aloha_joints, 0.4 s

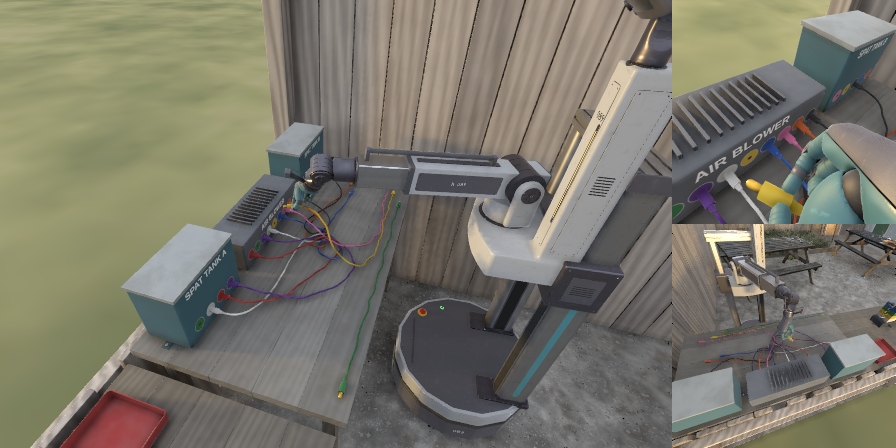R joints -14 94 129 -27 -73 99, 750 109 189, 32 28 -91, 31 -93 -18, 0, tips 18 36 105, 19 58 103, 7 32 70, -8 28 64, -17 31 56. Torso joints 662. Base. Camera 410 1046 902, 15 -77 -62, -98 -21 2
[-0.252, 1.641, 0.129, -0.471, -1.280, 1.719, 0.00, 0.018, 0.036, 0.105, 0.019, 0.058, 0.103, 0.007, 0.032, 0.070, -0.008, 0.028, 0.064, -0.017, 0.031, 0.056, 0.662, 0.000, 0.000, 0.000]

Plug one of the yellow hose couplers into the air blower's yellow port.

[-0.206, 1.488, 0.181, -0.571, -1.290, 2.037, 0.00, 0.021, 0.061, 0.082, 0.024, 0.036, 0.086, 0.007, 0.032, 0.070, -0.008, 0.028, 0.063, -0.017, 0.031, 0.057, 0.662, 0.000, 0.000, 0.000]
